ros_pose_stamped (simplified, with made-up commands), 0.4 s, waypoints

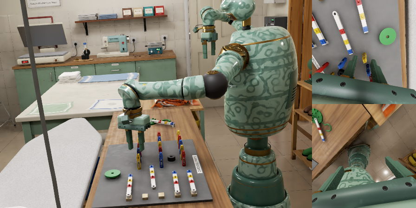R 298 -159 328, 0 0 -100, 0 -100 0, 110. L 291 632 108, -1 -1 -100, 100 3 -1, 36. Base. Camera -384 1638 598, 48 -84 -27, -87 -48 -7
right_pose: {position: {x: 0.2985, y: -0.1589, z: 0.3285}, orientation: {x: -1.000, y: 0.000, z: 0.000, w: 0.000}}
right_gripper: {position: 0.1100}
left_pose: {position: {x: 0.2913, y: 0.6319, z: 0.1076}, orientation: {x: 0.697, y: 0.717, z: -0.005, w: 0.001}}
left_gripper: {position: 0.0359}
base: {forward: 0.0000, left: 0.0000, turn_left: 0.000}

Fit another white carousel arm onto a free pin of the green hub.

right_pose: {position: {x: 0.2984, y: -0.1589, z: 0.3286}, orientation: {x: -1.000, y: 0.000, z: 0.000, w: 0.000}}
left_pose: {position: {x: 0.2352, y: 0.7817, z: 0.0787}, orientation: {x: 0.502, y: 0.865, z: -0.004, w: -0.001}}
